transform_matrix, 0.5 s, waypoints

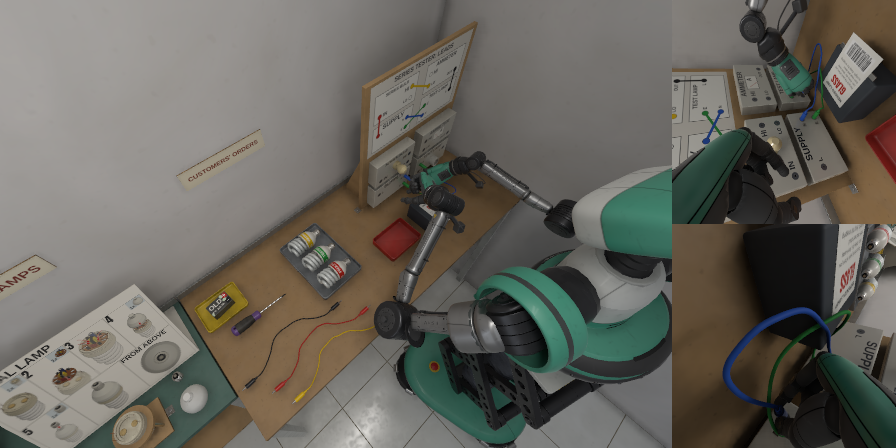R 656 -85 50, 77 -9 -63, -15 94 -32, 0, tips 8 36 124, 17 56 126, 6 45 63, -10 43 56, -22 42 51. L 499 140 235, 58 43 -69, -53 84 8, 14, tips 15 -26 124, 15 -68 125, 7 -43 74, -10 -40 66, -21 -39 60. Base. Camera 8 592 1053, 51 -21 -84, -44 -90 -4
right matrix: -0.615 -0.147 0.775 0.656 -0.338 0.937 -0.091 -0.085 -0.712 -0.318 -0.626 0.050; gripper: 0.000; thumb: 0.008 0.036 0.124; index: 0.017 0.056 0.126; middle: 0.006 0.045 0.063; ring: -0.010 0.043 0.056; little: -0.022 0.042 0.051
left matrix: -0.619 -0.533 0.577 0.499 -0.323 0.842 0.432 0.140 -0.716 0.081 -0.693 0.235; gripper: 0.014; thumb: 0.015 -0.026 0.124; index: 0.015 -0.068 0.125; middle: 0.007 -0.043 0.074; ring: -0.010 -0.040 0.066; little: -0.021 -0.039 0.060
base: 0.000 0.000 0.000

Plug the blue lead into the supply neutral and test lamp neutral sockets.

right matrix: -0.613 -0.126 0.780 0.659 -0.312 0.946 -0.093 -0.087 -0.725 -0.300 -0.619 0.049; thumb: 0.016 0.048 0.121; index: 0.018 0.042 0.121; little: -0.021 0.041 0.052
left matrix: -0.619 -0.533 0.576 0.499 -0.322 0.842 0.432 0.140 -0.716 0.082 -0.694 0.235; little: -0.021 -0.039 0.059
